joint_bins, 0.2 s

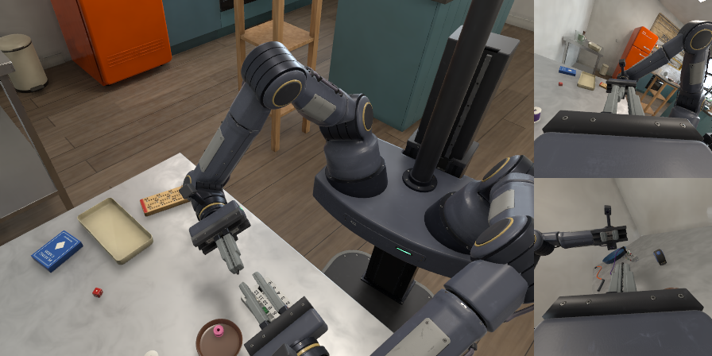R joints -10 51 -47 106 106 101 53, 531 -155 180, 49 87 2, 80 -44 -41, 2. L joints -5 67 4 52 65 92 88, 569 -77 238, -34 -94 3, -87 32 37, 16. Torso joints 538. Camera 819 145 799, -57 -44 -69, -62 78 0

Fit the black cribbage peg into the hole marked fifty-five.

133 124 145 118 116 125 128 0 128 128 128 128 128 128 128 37 128
